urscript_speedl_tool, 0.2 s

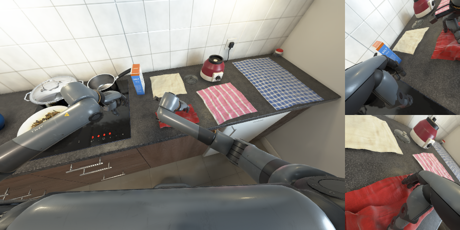R 31 593 423, -5 100 -7, 64 9 76, 96, tips 17 -12 122, 29 106 123, 6 107 125, -18 107 121. L -266 475 372, 0 100 1, -30 1 -95, 50, tips 16 -14 124, 27 -80 125, 6 -81 125, -16 -80 121. Base. Head -2 55. Camera 1521, 0 82 57, 100 0 0

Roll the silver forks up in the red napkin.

speedl(in_tool([-0.002, -0.002, 0.018, 0.00, 0.00, 0.00]), a=5) # right
rq_move(2) # right
set_thumb([0.000, 0.000, 0.000]) # right
set_index([0.000, 0.000, 0.000]) # right
set_middle([0.000, 0.000, 0.000]) # right
set_ring([0.000, 0.000, 0.000]) # right
speedl(in_tool([0.000, 0.000, 0.000, 0.00, 0.00, 0.00]), a=5) # left
rq_move(122) # left
set_thumb([0.000, 0.000, 0.000]) # left
set_index([0.000, 0.000, 0.000]) # left
set_middle([0.000, 0.000, 0.000]) # left
set_ring([0.000, 0.000, 0.000]) # left
set_base([0.000, 0.000, 0.00])
set_head([0.00, 0.00])
